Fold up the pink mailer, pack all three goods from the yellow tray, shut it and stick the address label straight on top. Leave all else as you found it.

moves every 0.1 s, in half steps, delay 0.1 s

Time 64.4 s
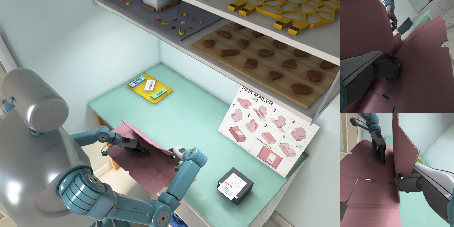C547 R502777426484599501462493592000t533576596i529610621m505541564e483739346 L451795454534594499406534501000t532422594i529388621m505460564e344754439

R475528477497500483500 Li499519505
R482522484t500505495
R493518493t500505494
R511510506494500508500i504489503
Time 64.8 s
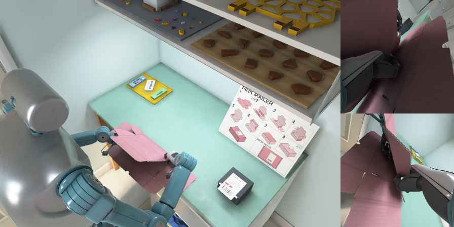C547 R499779423498600505459495591000t532576597i526612621m505541564e480742338 L452795454534594499406534501000t532422594i529390622m505460564e344754439

R528500517496504518500t500505493i505489503 Li499517504
R541498519494514528500i504489503
R547504513494528534500i502490503
R548514506497536534500 Li499518504
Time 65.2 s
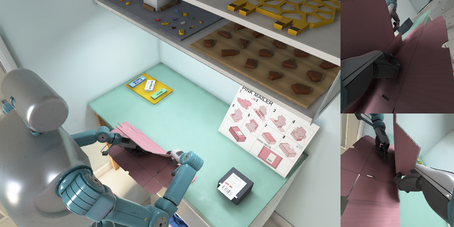C547 R502778426485599505465490593000t533578594i531610621m505541564e482740344 L451795454534594499406534501000t532422594i529389621m505460564e344754439

R544518499501536530500i500491503 Li499519505
R538516496505530520500t500499501i500495501
R535518493506526511500t500497504i500496501
R535518490506520509500i500499500
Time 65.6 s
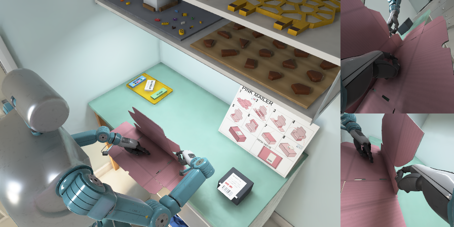C547 R510780426466593512490484598000t532581590i531602624m505541564e483739346 L452795454534594499406534501000t532422594i529390621m505460564e344754439

R537514489506514509500i500503499
R538504490504510507500i500505499
R538496493503510506500i499503499 Li499519505
R525496497501506504500i498506499
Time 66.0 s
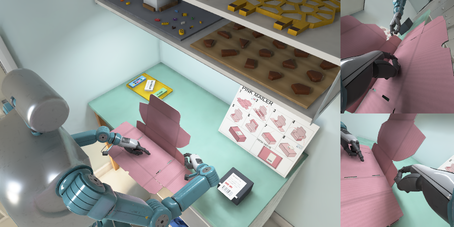C547 R518783424462590520503480598000t532578594i531603623m505541564e484738347 L452795454534594499406534501000t532422594i529389621m505460564e344754439

Ri498505498
hold
R500502500
Li498520505
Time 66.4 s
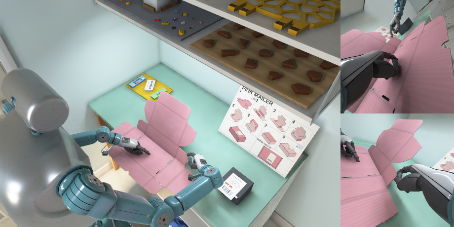C547 R521782424461589521506479598000t532578594i529609621m505541564e486737348 L452795454534594499406534501000t532422594i529390621m505460564e344754439

hold
R501502501
R503504500
Li499520506
hold
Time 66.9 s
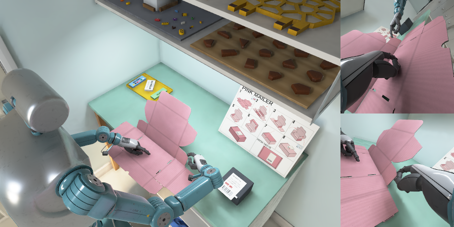C547 R521782424461589521506480598000t532578594i529610621m505541564e486736348 L452795454534594499406534501000t532422594i529390621m505460564e344754439

hold
hold
R500500503 L497498500501504513500i499518505
R501500504 L504474501501510513500
R500500506500498500500 L517472511503528511500i498518504
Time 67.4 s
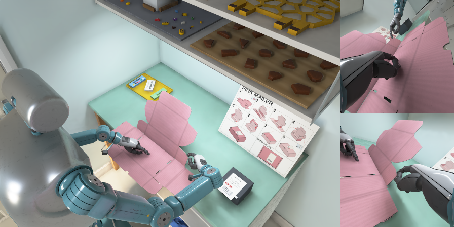C547 R521782424461589521506480598000t532578594i529610621m505541564e486737348 L452793454532595498405532503000t532422594i529397624m505460564e344754439

L527482519503548509500i499511501
R499498504500498500500 L529490524501556507500i500492498e560464598
L529494524501556507500i501486497e570462577
R500500503 L528494523501554504500i501485497e577462562
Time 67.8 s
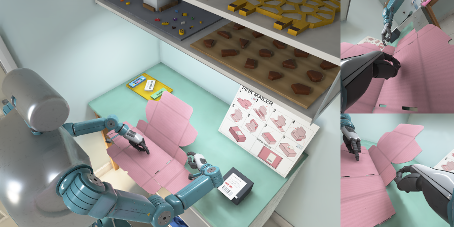C547 R521782425460589521505480598000t532578594i529610621m505541564e486736349 L457790457525596491410526535000t532422595i528405626m505460564e353750456

R500500503500498500500 L527498521501548504500i501491497
R499500504 L518512513500532503500i501493497
L508528506500516500500
R499500501501498501500 L501538501500506500500
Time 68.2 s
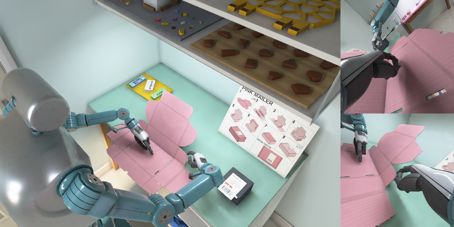C547 R521782426460590520504480598000t532578594i529610621m505541564e486735350 L462791460519597485424524560000t532422594i529392622m505460564e368743465

R496500499 L500536500
R479502481503496497500 L499528501
R459506459504494493500i500499501
R443510450500496489500 Li498506503
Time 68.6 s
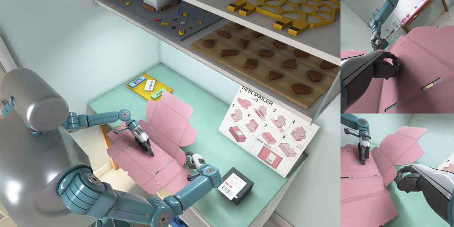C547 R518782423461590521501478598000t532578594i529611621m505541564e485737348 L462795461521596483425527561000t532422594i531385619m505460564e370743464

R433510457496502487500i500499501 L499518496i497508504
R425510475492508486500
R419510495492508486500i501499500
R425512520495506483500 Li497509504
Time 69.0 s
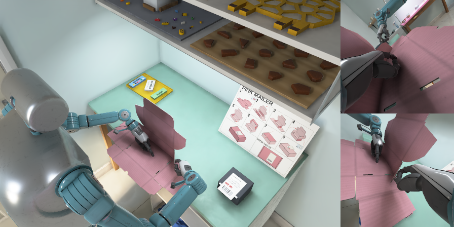C547 R503784415471594519502481598000t532578594i528611621m505541564e474745331 L462795461522596482426528561000t532422594i530385619m505460564e370743464

R433514540497504483500
R453512555500502483500i501500500 Li497510504
R471510559500502486500 Li497511504
R490510555500502489500 Li497512504
